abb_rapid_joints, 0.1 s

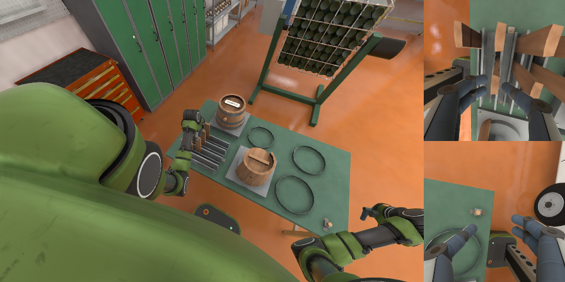R joints 43 13 99 14 -92 120, 427 -575 265, -23 -26 -94, -93 -24 30, 59, tips 0 -39 145, 12 37 146, -12 37 146. L joints 21 5 99 9 -77 161, 488 369 194, -20 -1 -98, 98 3 -20, 24, tips 0 21 146, 12 -20 146, -12 -20 146. Torso joints 784. Base. Camera 92 33 1003, 44 25 -86, 50 -87 0
T_ROB_R: MoveAbsJ [43.2,13.5,99.0,14.5,-91.9,120.0], vmax, fine, tool0;
T_ROB_R: g_MoveTo 58.8;
T_ROB_R: Set_thumb [0.0,-38.7,145.1];
T_ROB_R: Set_index [11.5,37.2,146.4];
T_ROB_R: Set_middle [-11.5,37.2,146.4];
T_ROB_L: MoveAbsJ [21.2,4.6,98.8,9.4,-76.6,160.9], vmax, fine, tool0;
T_ROB_L: g_MoveTo 23.6;
T_ROB_L: Set_thumb [0.0,21.1,145.7];
T_ROB_L: Set_index [11.5,-19.7,146.1];
T_ROB_L: Set_middle [-11.5,-19.5,146.2];
Set_torso [783.9];
Set_base [0.0,0.0,0.0];

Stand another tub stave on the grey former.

T_ROB_R: g_MoveTo 59.3;
T_ROB_R: Set_thumb [0.0,-38.6,144.9];
T_ROB_R: Set_index [11.5,37.5,146.4];
T_ROB_R: Set_middle [-11.5,37.5,146.4];
T_ROB_L: MoveAbsJ [21.3,4.2,97.7,9.3,-74.9,160.4], vmax, fine, tool0;
T_ROB_L: Set_thumb [0.0,20.7,145.2];
T_ROB_L: Set_index [11.5,-19.8,146.0];
T_ROB_L: Set_middle [-11.5,-19.6,146.1];
Set_base [-0.1,-0.2,0.0];
